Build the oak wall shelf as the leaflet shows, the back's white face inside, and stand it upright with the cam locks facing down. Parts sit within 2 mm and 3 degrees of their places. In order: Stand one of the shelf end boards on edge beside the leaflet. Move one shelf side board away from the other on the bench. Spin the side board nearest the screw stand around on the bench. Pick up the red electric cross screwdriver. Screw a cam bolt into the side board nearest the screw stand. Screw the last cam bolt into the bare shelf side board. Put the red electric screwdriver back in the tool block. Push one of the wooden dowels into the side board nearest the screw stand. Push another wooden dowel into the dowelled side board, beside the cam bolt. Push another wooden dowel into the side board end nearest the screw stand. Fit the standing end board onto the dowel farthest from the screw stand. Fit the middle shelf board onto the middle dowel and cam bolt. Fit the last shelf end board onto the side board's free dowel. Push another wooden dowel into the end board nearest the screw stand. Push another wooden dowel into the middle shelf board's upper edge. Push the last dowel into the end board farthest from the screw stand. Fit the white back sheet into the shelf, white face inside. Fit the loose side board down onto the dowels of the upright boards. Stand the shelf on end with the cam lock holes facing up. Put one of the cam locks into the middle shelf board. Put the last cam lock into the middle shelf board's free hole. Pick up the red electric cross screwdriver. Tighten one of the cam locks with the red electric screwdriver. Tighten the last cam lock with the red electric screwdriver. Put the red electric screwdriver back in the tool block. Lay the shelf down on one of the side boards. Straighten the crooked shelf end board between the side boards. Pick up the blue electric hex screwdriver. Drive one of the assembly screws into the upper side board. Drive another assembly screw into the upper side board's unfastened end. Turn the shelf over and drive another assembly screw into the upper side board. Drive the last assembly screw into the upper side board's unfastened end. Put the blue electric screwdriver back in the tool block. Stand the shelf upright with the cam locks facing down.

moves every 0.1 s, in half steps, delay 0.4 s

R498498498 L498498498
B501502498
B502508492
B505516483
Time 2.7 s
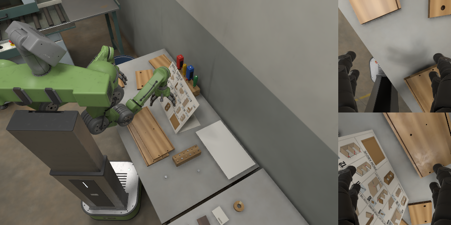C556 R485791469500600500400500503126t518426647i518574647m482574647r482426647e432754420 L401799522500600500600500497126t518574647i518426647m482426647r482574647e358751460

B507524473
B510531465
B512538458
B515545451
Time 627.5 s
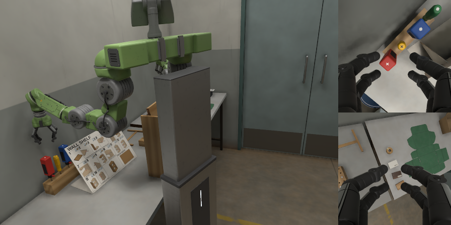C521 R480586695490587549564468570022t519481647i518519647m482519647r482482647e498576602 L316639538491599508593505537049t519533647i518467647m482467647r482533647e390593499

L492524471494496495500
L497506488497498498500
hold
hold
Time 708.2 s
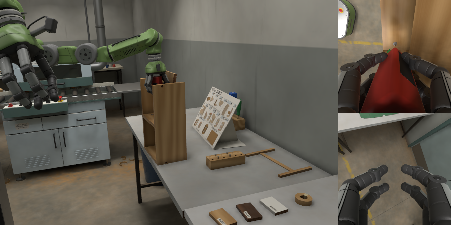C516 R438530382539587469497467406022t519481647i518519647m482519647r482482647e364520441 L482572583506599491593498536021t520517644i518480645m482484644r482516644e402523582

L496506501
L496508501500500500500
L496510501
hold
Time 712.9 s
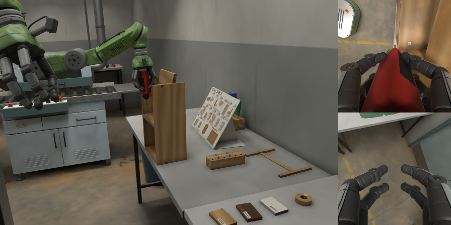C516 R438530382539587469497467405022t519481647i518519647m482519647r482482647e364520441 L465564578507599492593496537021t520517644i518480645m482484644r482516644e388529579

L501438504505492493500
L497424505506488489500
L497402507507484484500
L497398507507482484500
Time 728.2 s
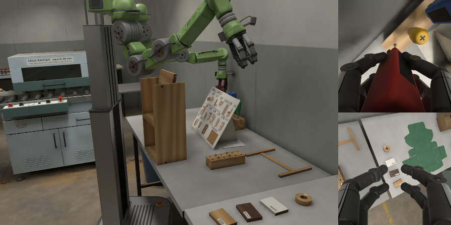C516 R568530503539587469497467406022t519481647i518519647m482519647r482482647e494520561 L584608742499600502457501410021t520517644i518480645m482484644r482516644e511539716

L496554501499498504500
L496572499
L505552503
L500528502
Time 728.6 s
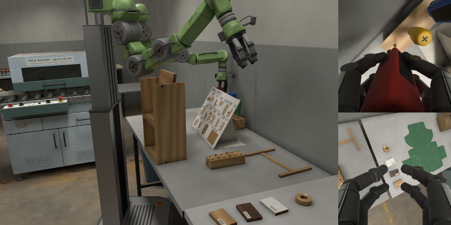C516 R568529503539587469497467405022t519481647i518519647m482519647r482482647e494520561 L584610742499600502457502410021t520517644i518480645m482484644r482516644e512539716

L498516500
hold
L498498500
hold
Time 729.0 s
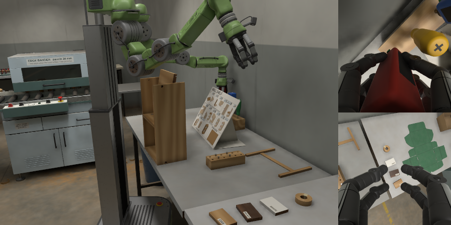C516 R569530503539587469497467405022t519481647i518519647m482519647r482482647e494520561 L584621742499600502457501410020t520517644i518480645m482484644r482516644e513543716

hold
L498498500t499482492i500528487m500526487r500475487
Lt500501500i500501500m500501500r500499500
Li500499500m500499500r500501500
Lt500501500i500499500m500499500r500501500
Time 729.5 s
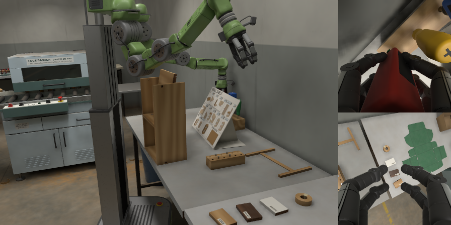C516 R568530503539587469497467406022t519481647i518519647m482519647r482482647e494520561 L584623742499600502457501410020t520517644i518480645m482484644r482516644e513544716

Lt499501500i500499500m500499500r500501500
Lt499502500i500498500m500498500r500502500
Lt499511501i500491501m500488501r500512501
Lt498515501i500487500m500483501r500516501
Lt498512501i500489500r500514501
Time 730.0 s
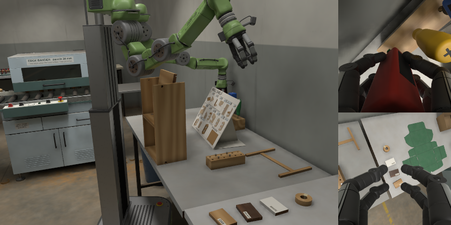C516 R568530503539587469497467405022t519481647i518519647m482519647r482482647e494520561 L584623742499600502457501410025t521519645i518478646m482482645r482518645e513544716

Lt499504501i500496500m500494500r500506501
Lm500499501r500501501
Lm500501501
hold
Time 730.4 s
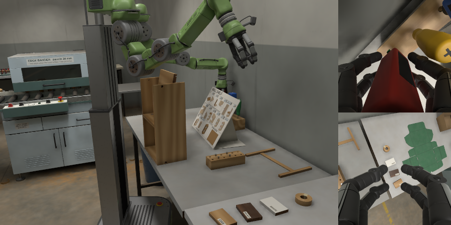C516 R568530503539587469497467405022t519481647i518519647m482519647r482482647e494520561 L584623742499600502457502410047t519532646i518469646m482469646r482530645e513544716

Lm500501500
hold
R492502503504502497500t500495500i500505500m500505500r500494500 L498484500
R483504505509506492500t500491500i500509500m500509500r500490500 L498456500
R473506507512510490500t500492500 L498430500
R465506508514510489500r500495500 L498414500
R465504510512510490500 L498414500
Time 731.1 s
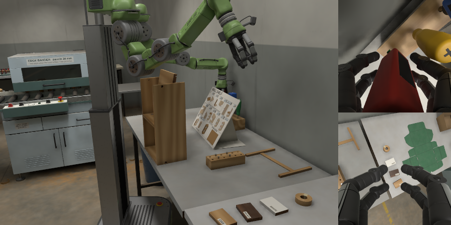C516 R568530503539587469497467405022t519481647i518519647m482519647r482482647e494520561 L584623742499600502457501410051t519533646i518467646m482467647r482533647e513544716

R469502509511510492500m500501500 L498422500
R471502509511510492500 L498444500
R467500510512510490500 L498474500
R473498509509508492500
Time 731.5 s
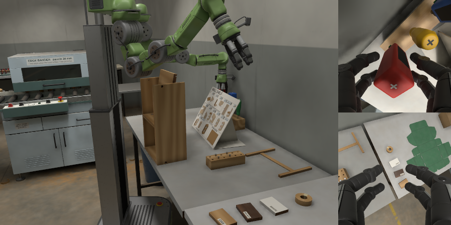C516 R564531504543586474490476404039t519473647i518527647m482527647r482473647e489522561 L584611742499600503457502410050t519533646i518467646m482467647r482533647e512540715

R485498505
hold
hold
hold
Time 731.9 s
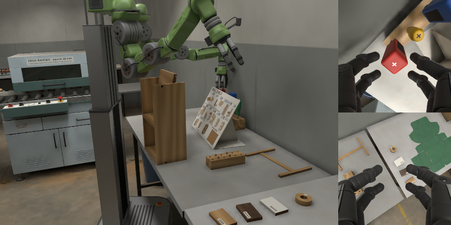C516 R557532506547585477481485403040t519472647i518528647m482528647r482472647e483524563 L584600742499600503457502410050t519533646i518467646m482467647r482533647e511534715

hold
B498501502
B491504506
B481509513
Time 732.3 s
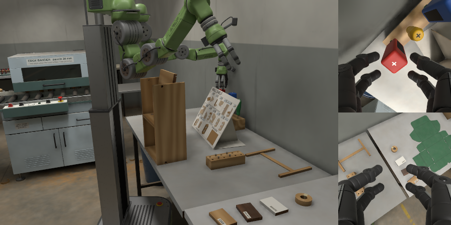C516 R556531507548585478479486403040t519472647i518528647m482528647r482472647e481525564 L584600742498600503457502410050t519533646i518467646m482467647r482533647e512534715

B471514520
R483488509500500498500 L485496509 B462518526
R483490509 B454521531
L490496504 B447524536
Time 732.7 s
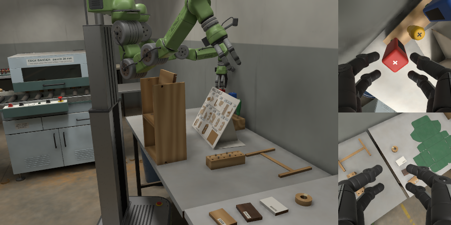C516 R556532508548585478480487403040t519472647i518528647m482528647r482472647e481525565 L582600744498600503458501409050t519533646i518467646m482467647r482533647e510534717

B442526539
B440527541
B439528542
B439527542
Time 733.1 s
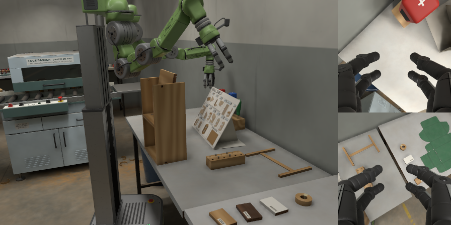C516 R550531525550585482487487402040t519472647i518528647m482528647r482472647e471524576 L559600763497600502465501406050t519533646i518467646m482467647r482533647e489534730

B441526540
B445525538
B450523535
B457520530
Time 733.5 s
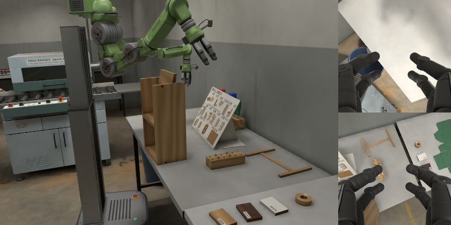C516 R539532553551585488499487401040t519472647i518528647m482528647r482472647e454525594 L519600790497600501477500403050t519533646i518467646m482467647r482533647e454533749

B465516524
B475512517
B485507511
hold
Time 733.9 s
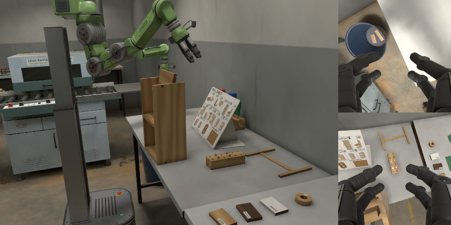C516 R524531578553585494510487401040t519472647i518528647m482528647r482472647e437525609 L477600811497600501488500401050t519533646i518467646m482467647r482533647e419533763

hold
hold
hold
hold
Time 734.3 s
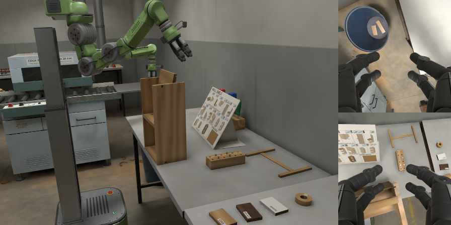C516 R516531589553585497516486402040t519472647i518528647m482528647r482472647e428525615 L456599819497600500494500400050t519533646i518467646m482467647r482533647e401533768

hold
hold
hold
hold
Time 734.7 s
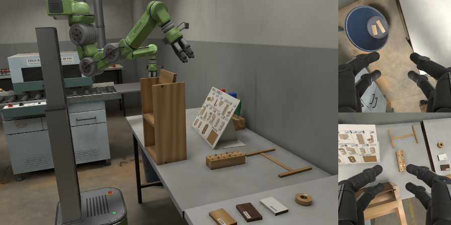C516 R519532589552585497516487402040t519472647i518528647m482528647r482472647e428525615 L458600819496600501494500400050t519533646i518467646m482467647r482533647e401533768

hold
R484500499510506496500 Le502490502
R459496497519514493500
R438496493525520490500
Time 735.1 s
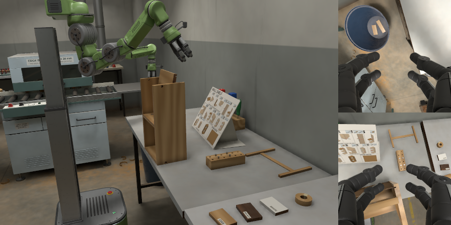C516 R517531589553585497516487402040t519472647i518528647m482528647r482472647e427525615 L457599819497600501494500400050t519533646i518467646m482467647r482533647e400533768

R428496492527522489500
R425498491529522489500
R428502492528522487500
R430508492530520487500
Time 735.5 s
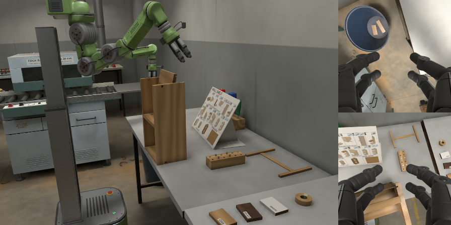C516 R514532589555584500511493401040t519472647i518528647m482528647r482472647e424526615 L458600819497600501494500400050t519533646i518467646m482467647r482533647e401532768

R432510492530520487500
R432514492530520485500
R432518494530518485500
R434524495532516484500
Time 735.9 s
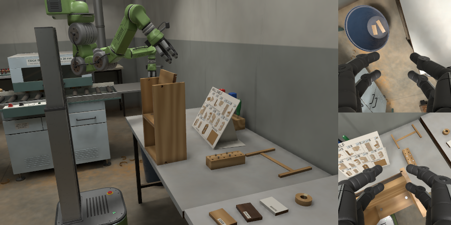C516 R499531587563577506495513401040t519472647i518528647m482528647r482472647e413536614 L457600819497600501494500400050t519533646i518467646m482467647r482533647e401532768

R438530497532516484500
R445536497532514484500
R449540499532514484500
R455540500528512485500
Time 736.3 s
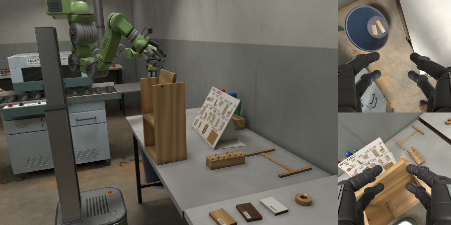C516 R485533586573567512483535408040t519472647i518528647m482528647r482472647e400545618 L457600819497600501494500400050t519533646i518467646m482467647r482533647e401532768

R461536499524510486500
R467532498522508488500
R471532499521506490500
R469536499520506488500
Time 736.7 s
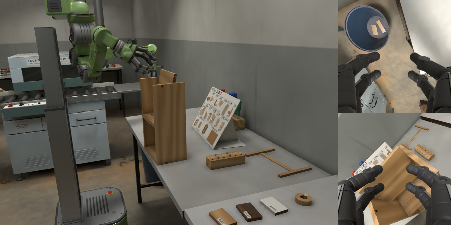C516 R473540586582554518479557421040t519472647i518528647m482528647r482472647e389552627 L457600819497600501494500400050t519533646i518467646m482467647r482533647e401532768

R467540500520506488500
R472538501521506490500
R474538501519506491500
R474544503521506490500
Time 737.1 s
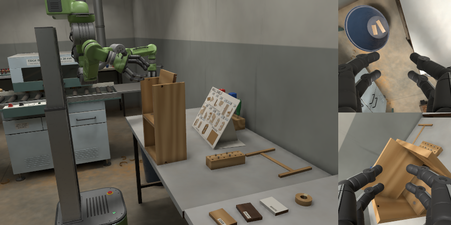C516 R467547586588543520480572433040t519472647i518528647m482528647r482472647e384556636 L457600819497600501494500400050t519533646i518467646m482467647r482533647e401532768

R476548502522504488500
R480548501523504490500 L498498498
R484548501521502490500
R489568504525500490500
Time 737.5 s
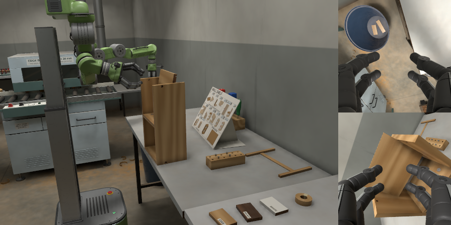C516 R461555587592533521484582445040t519472647i518528647m482528647r482472647e382558643 L457600819497600501494500400050t519533646i518467646m482467647r482533647e401532768

R491586508529500489500
R495584507527500491500
R499572506521498494500
R503564506516496497500
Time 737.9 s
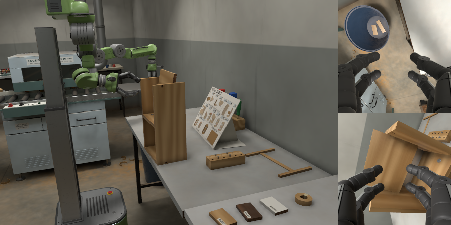C516 R457565587595522523489591460040t519472647i518528647m482528647r482472647e382560648 L457600819497600501494500400050t519533646i518467646m482467647r482533647e401532768

R507568507516494497500
R514584510520494497500
R518598511522492496500
R519594507520492499500
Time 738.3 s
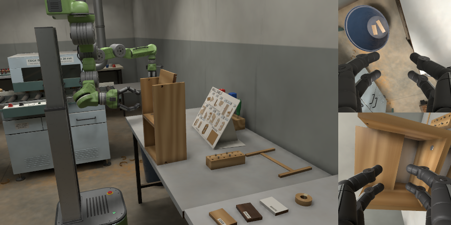C516 R456582589596510527496597478040t519472647i518528647m482528647r482472647e383564647 L457600819497600501494500400050t519533646i518467646m482467647r482533647e401532768

R517578503516492499500
R508546501510496500500
R500516500
hold
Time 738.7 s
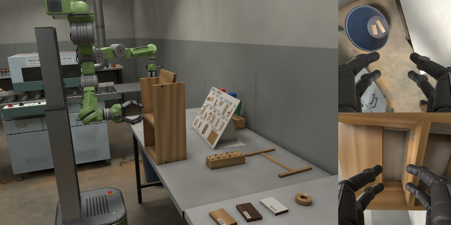C516 R459600592594503533500600492040t519472647i518528647m482528647r482472647e383569640 L457600819497600501494500400050t519533646i518467646m482467647r482533647e401532768

hold
R522496508498500502500
R546496516
R554498521
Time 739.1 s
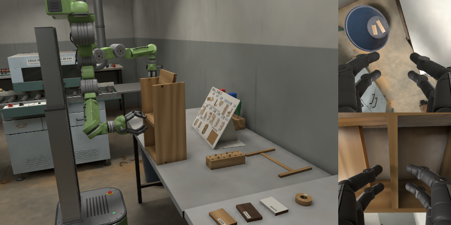C516 R462611592593499536501600501040t519472647i518528647m482528647r482472647e385573634 L457600819497600501494500400050t519533646i518467646m482467647r482533647e401532768

R552498519
R552498519
R552498519
R550500520
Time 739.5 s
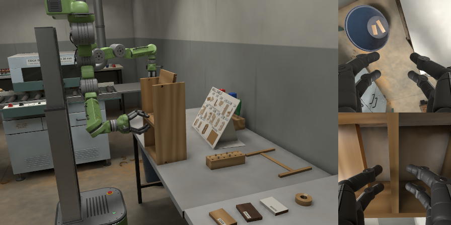C516 R466610595593500537500600500040t519472647i518528647m482528647r482472647e385573634 L457600819497600501494500400050t519533646i518467646m482467647r482533647e401532768

R544500519
R528498511
hold
hold
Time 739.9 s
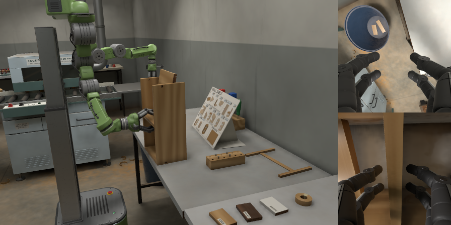C516 R478610599593500537500600500040t519472647i518528647m482528647r482472647e385573634 L457600819497600501494500400050t519533646i518467646m482467647r482533647e401532768

Rt500503500i500496500m500497500r500503500
Rt500506500i500494500m500495500r500505500
Rm500495500r500505500
Rt500505500i500494500m500495500r500505500
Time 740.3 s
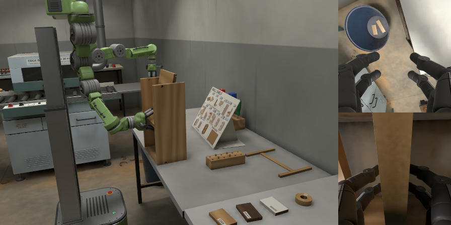C516 R485610602593501537500600500040t519472647i518528647m482528647r482472647e385573633 L457600819497600501494500400050t519533646i518467646m482467647r482533647e401532768

Rt500505500i500494500m500495500r500505500
Rt500505500i500494500m500495500r500505500
Rt500505500i500494500m500495500r500505500
Rt500505500i500494500m500495500r500505500
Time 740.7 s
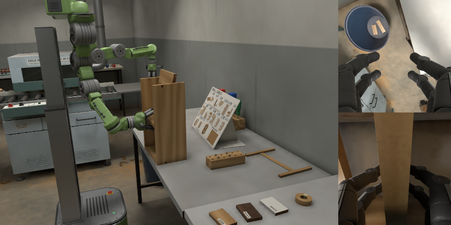C516 R484610602593501536500600500030t519477647i518523647m482524647r482476647e385573633 L457600819497600501494500400050t519533646i518467646m482467647r482533647e401532768

Rt500505500i500494500m500495500r500505500
Rt500505500i500499499m500495500r500505500
Rt500500499m500499500r500505500
Rt500508496i500486494m500489495r500510496
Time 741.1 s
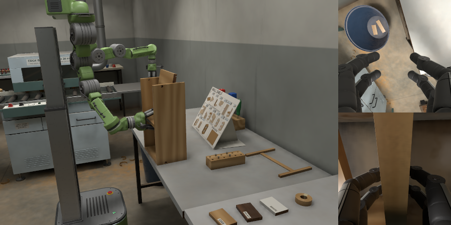C516 R484610602593501536499600500017t519483647i518516647m482518647r482482647e385573633 L457600819497600501494500400050t519533646i518467646m482467647r482533647e401532768

Rt500523488i500465481m500468482r500530483
Rt500535478i500451464m500453465r500545466
Rt500538474i500448457m500450459r500548460
Rt500537474i500449458m500451460
hold
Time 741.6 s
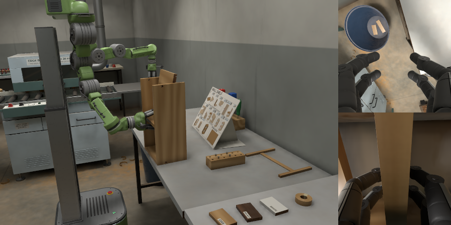C516 R484610602593501536500600500013t519487646i518515647m482515647r482487647e385573633 L457600819497600501494500400050t519533646i518467646m482467647r482533647e401532768

hold
hold
hold
R497500494
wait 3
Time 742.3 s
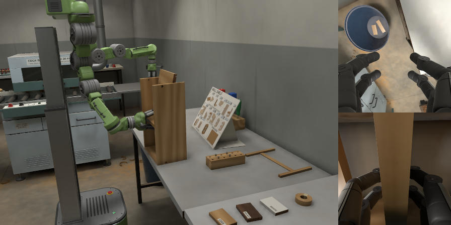C516 R485610602593501536499600499009t519489646i518513646m482513646r482488646e385573633 L457600819497600501494500400050t519533646i518467646m482467647r482533647e401532768

R497484496
R497470496
R497456494498500498500
R499444494495500495500
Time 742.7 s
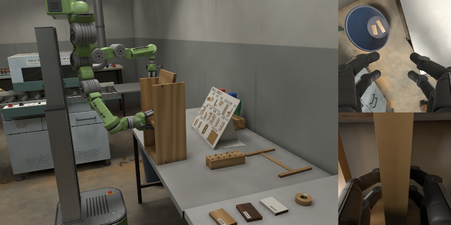C516 R485610602593501536499600499009t519489646i518513646m482513646r482488646e385573633 L457600819497600501494500400050t519533646i518467646m482467647r482533647e401532768

R498448498490500492500
R494452503486500490500
R494456501478500488500
R498458498471500485500
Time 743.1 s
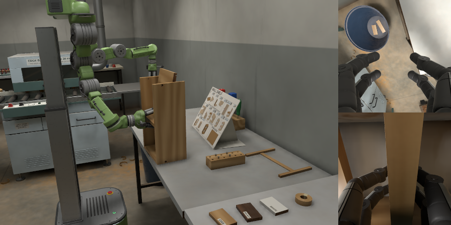C516 R485607601593503536498600499009t519491645i518516647m482516646r482491645e384573635 L458600818496600501494501400050t519533646i518467646m482467647r482533647e401532768

R498466500469500485500
R498468500469500485500
R496474501469500485500
R494478503469500483500
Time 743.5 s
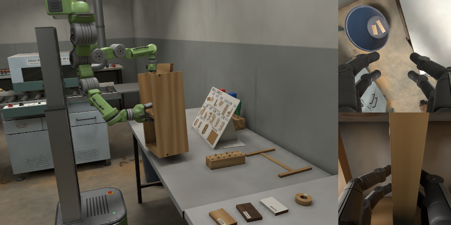C516 R484599601593502536503599485009t519492645i518516647m482516646r482491645e383571636 L457599819497600501494501400050t519533646i518467646m482467647r482533647e400532768

R494482503469500483500
R494486501467500483500
R494492501467500485500
R496496501469500485500
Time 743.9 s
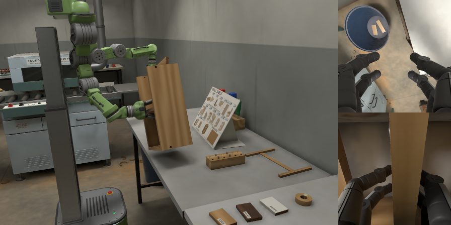C516 R485596601593502536512592463009t519492645i518516647m482516646r482491645e382571637 L458600819497600501494501400050t519533646i518467646m482467647r482533647e400532768

R496498501469500485500
R496504501469500485500
R494510503469500485500
R494512503467500485500
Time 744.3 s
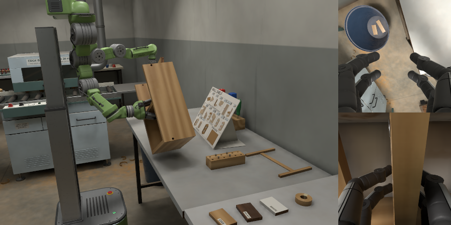C516 R485596601593502536520579442009t518491645i518516647m482516646r482491645e382572638 L457600819497600501494501400050t519533646i518467646m482467647r482533647e400532768

R496516501467500483500
R496520501469500483500
R496526501469500485500
R494528503467500485500
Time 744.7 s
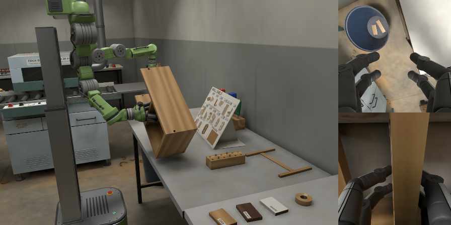C516 R485600601593502535527561425009t518491645i518516647m482516646r482491645e382574638 L457600819497600501494501400050t519533646i518467646m482467647r482533647e400532768

R494534503467500485500
R496536501467502485500
R496540501467502485500
R496542501469500485500
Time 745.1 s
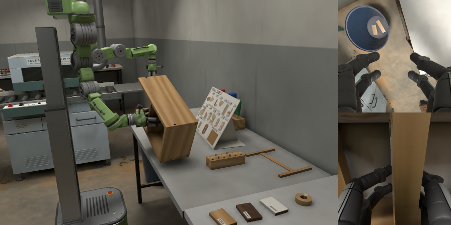C516 R485607601594501535532539413009t518491645i518516647m482516646r482491645e383576636 L457600819497600501494501400050t519533646i518467646m482467647r482533647e400532768

R494536503473500486500
R496524501478500490500
R496508501
R496494501
